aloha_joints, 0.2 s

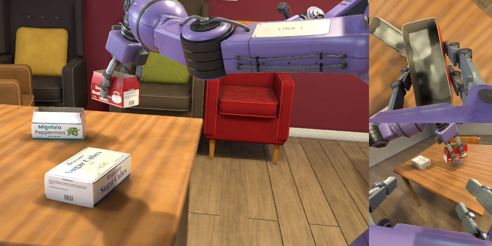R joints -7 40 73 133 -57 72 -17, 360 -364 256, 70 63 -33, 52 -77 -36, 128. L joints 117 16 -54 55 -121 80 26, 746 -230 143, 34 -23 -91, -57 -82 0, 64. Torso joints 298. Camera 440 863 398, 10 -95 -29, -99 -11 4
[2.044, 0.271, -0.944, 0.963, -2.109, 1.403, 0.450, 0.50, -0.123, 0.700, 1.275, 2.325, -0.989, 1.265, -0.303, 1.00, 0.298]

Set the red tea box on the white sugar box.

[2.035, 0.293, -0.939, 0.988, -2.096, 1.405, 0.423, 0.42, -0.124, 0.701, 1.275, 2.328, -0.989, 1.264, -0.302, 1.00, 0.298]
